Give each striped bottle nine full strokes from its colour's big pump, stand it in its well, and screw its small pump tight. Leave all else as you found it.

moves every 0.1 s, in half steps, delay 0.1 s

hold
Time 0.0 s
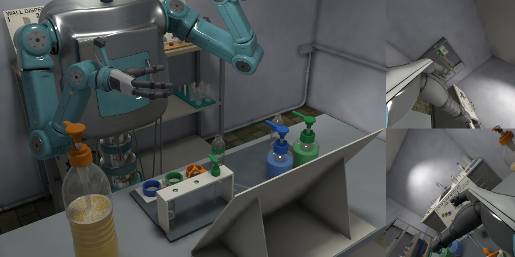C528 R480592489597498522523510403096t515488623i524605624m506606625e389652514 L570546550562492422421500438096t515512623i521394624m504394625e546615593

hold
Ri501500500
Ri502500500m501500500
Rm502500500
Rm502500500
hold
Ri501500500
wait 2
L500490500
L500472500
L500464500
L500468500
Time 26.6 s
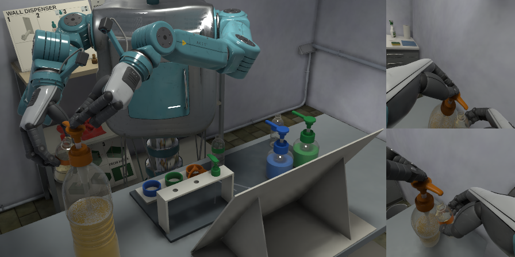C528 R434603418544587476439510421031t515522624i524568625m506568625e397610493 L447579408422557475469500595000t517458624i517449625m506455564e525579493

L501548497m500500499
L500556496
L500550496t500476489i504525487
L500540496t500477490i504524489
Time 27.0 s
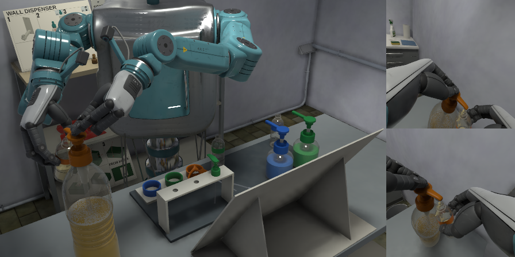C528 R434602419544587476439510421031t515522624i524568625m506568625e397610493 L447585408421556474469501595000t518458624i517449626m506455563e527583493

Lt500476489i504525488
hold
Lt497492498i501508498m500500502
Lm500501504
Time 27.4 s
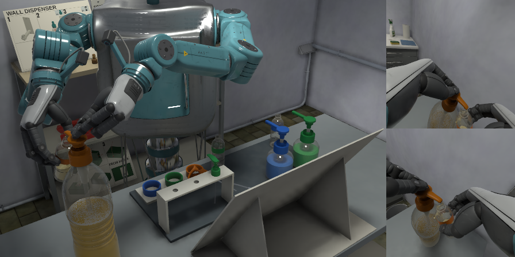C528 R434602419544587476439510421031t515522624i524568625m506568625e397610493 L447585408421555474470502595000t519458624i518450625m506455563e527583493

L499532494t498483493i502517493
Lt499473487i504526486m500500501
Lt498474488i503525487m500500498
Lt498481492i502519492
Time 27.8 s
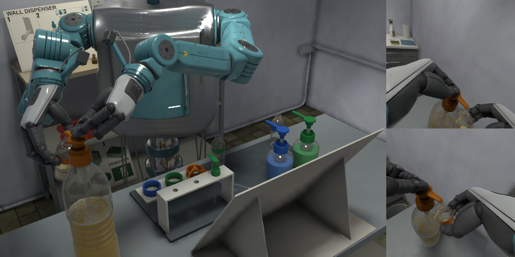C528 R434602419544587476439510421031t515522624i524568625m506568625e397610493 L447585408421555474469502595000t519458625i518450625m506456566e527583493

R489498505 L498516496t499475489i504524488
R477492518 L498492496t499476489
R472492525 L499470498t497487495i501512495
R476492523 L498460501t498485494i502514494m500500501
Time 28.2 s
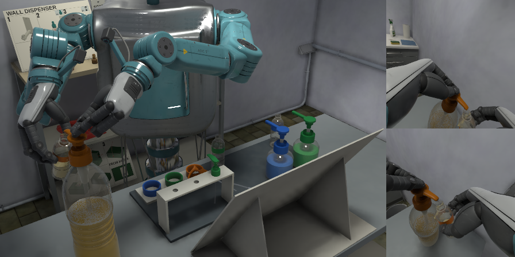C528 R431601421544586476439509421031t515522624i524568625m506568625e394611493 L447582408422556474469501595000t518458625i517450625m506456564e526580493

R485496514 L498462501t500478490i504522490
R495498504 L499462503t501474488i505526487e494466501
L501474502t501475489m500499499e502474504
Lt500478490i504523489
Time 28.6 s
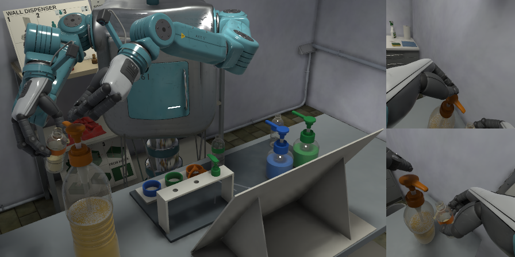C528 R428600424544587476439510421031t515522624i524568625m506568625e393611494 L447574409422557475469500595000t517457624i517449626m506456565e524574493

Li504523489
hold
Lt500477489i504525488
Lt500481492i503520491m500500498
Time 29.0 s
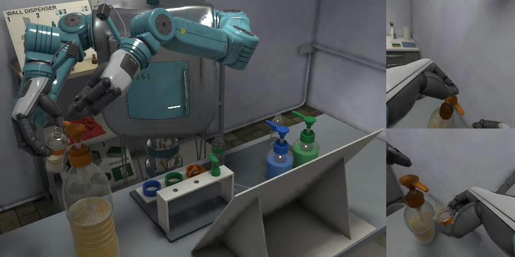C528 R428600424544587476439510421031t515522624i524568625m506568625e393611494 L447574408422557475469500595000t517457624i517449626m506455564e524574493

R501500502 Lt499489495i502512495m500499497
R500500504 Lt498497498i500505498
L498500501t498499498i500503499m500500501
Lm500501503
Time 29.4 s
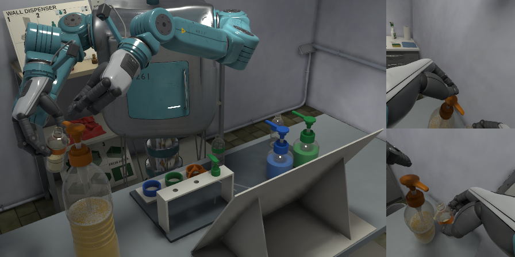C528 R428600425544587476439510421031t515522624i524568625m506568625e393611494 L447574408422557475469500595000t517458624i517448626m506454561e524574493

Lm500502505
hold
Lm500501503 B498501500
Lt499497499m500500502 B491507500
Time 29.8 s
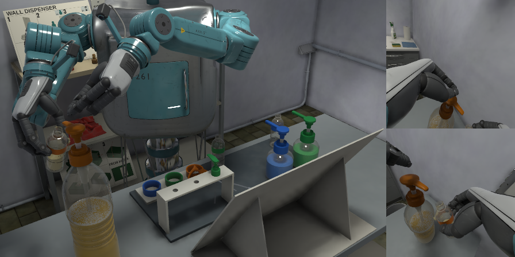C528 R428600425544587476439510421031t515522624i524568625m506568625e393611494 L447574409422557475469500595000t516459623i517448626m506456566e524574494

R501498502 B481516500
B470526500
B462532499
B459534499
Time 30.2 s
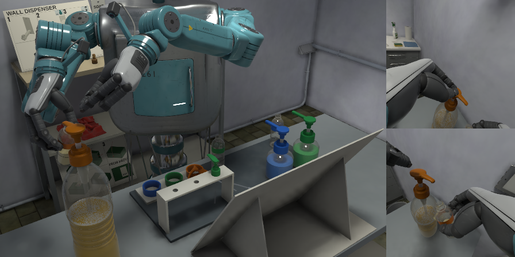C528 R436600435544587477439510421031t515522624i524568625m506568625e402611507 L454574419422557475469500595000t516459623i517448626m506456568e534574506

B461533499
L499502498 B467529499
B475521500
B487511500
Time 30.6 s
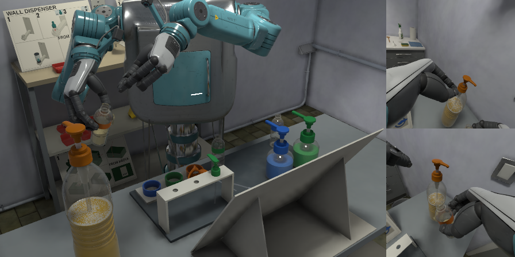C528 R449600453544587476439509422031t515522624i524568625m506568625e414611523 L468573437422557475469500595000t516459623i517448626m506456568e546574522

hold
hold
hold
hold
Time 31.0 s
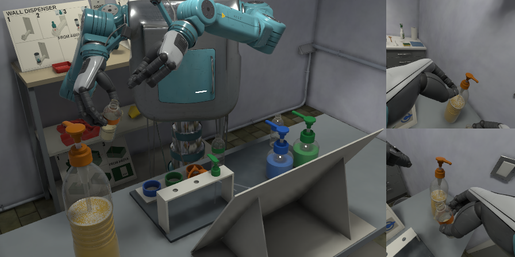C528 R450601454544587476439510422031t515522624i524568625m506568625e415611524 L468574438422557475469500595000t516459623i517448626m506456568e546574523

hold
hold
hold
L509520514499506489500t499499499i500501499m500500501
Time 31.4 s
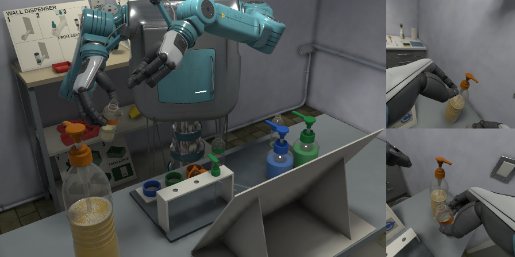C528 R450600454544587476439510422031t515522624i524568625m506568625e415611524 L468574438422557475469500595000t516459623i517448626m506456568e546574523

L518542529500512478500t499508500i499492501m500500503
L526556536501516470500t499517500i499482501m500500505
L528564540500518469500t499519501i498479501m500500505
L527566542501518466500i499486499m500501503
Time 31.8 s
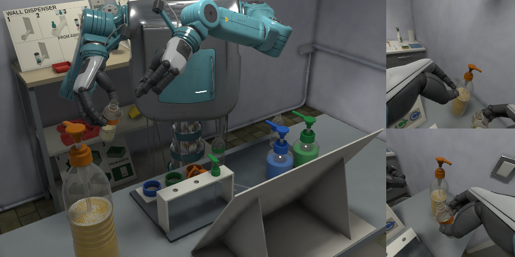C528 R450600454544587476439510422031t515522624i524568625m506568625e415611524 L473583444431570481478505598008t515469624i516437627m506456571e555578523

L527566542501518466500t500506500i499494499m500500502
L526564541501520466500e536508505
L527566542501520466500e533502504
L525566543501518466500
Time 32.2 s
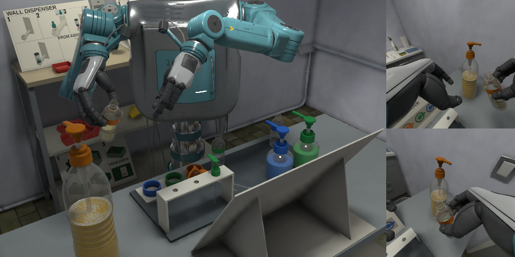C528 R450600454544587476439510422031t515522624i524568625m506568625e415611524 L480598454448585490494508599021t515478624i515427626m506456574e563580523

L525566543501518466500t500499500
L525568543501518466500
L527568542501518466500
L527566542501518466500
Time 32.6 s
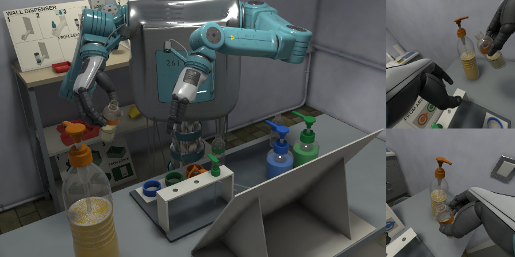C528 R450600454544587476439510422031t515522624i524568625m506568625e415611524 L486613464470595495509508599021t515478624i515427626m506456574e568583524

L525566543501518466500
L525568543501518466500t500500501
L524570544501518466500e505504502
L524568544501518466500
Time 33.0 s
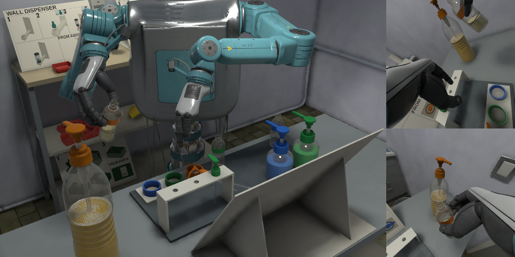C528 R450600454544587476439510422031t515522624i524568625m506568625e415611524 L493628473495600498524504597021t515478624i515427626m506456574e570585525

L525566543501518466500
L525568543501518466500
L524566540502516468500
L521560534502514472500
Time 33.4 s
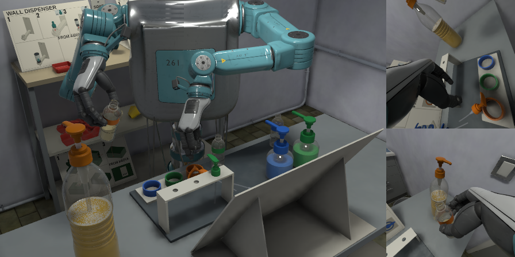C528 R450600454544587476439510422031t515522624i524568625m506568625e415611524 L499643482520598497537496593021t515478625i515427626m506456574e570588525

L518554527501512479500
L512544516501506488500e496512500
L507536505500502496500e496512500
L503520501e500506500
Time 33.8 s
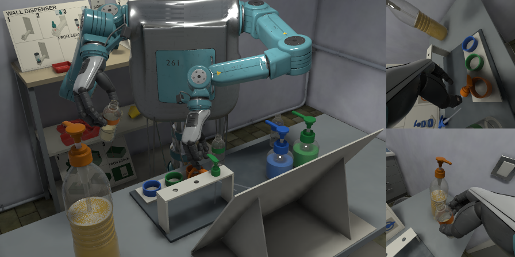C528 R450600454544587476439510422031t515522624i524568625m506568625e415611524 L503654487532595496542490590021t515478625i515427626m506456574e569591525

hold
L500500500
hold
L500502500
